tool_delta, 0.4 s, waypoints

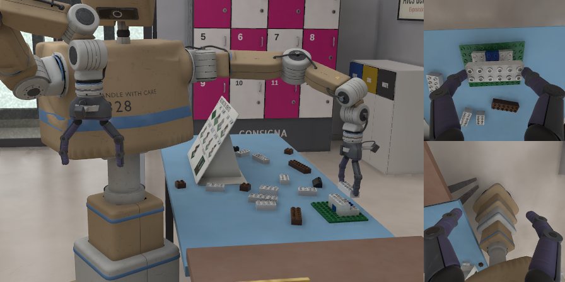R -265 333 1130, 0 100 0, -100 0 10, 110, tips 0 -63 146, 0 63 146. L 441 538 1570, 0 100 0, 16 0 -99, 88, tips 0 53 146, 0 -51 147. Base. Camera 629, 0 24 97, 100 -1 0

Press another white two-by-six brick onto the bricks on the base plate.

R500500500500500500499t500500500i500500500 L509494524500501498486t500460493i500556484 B500500500
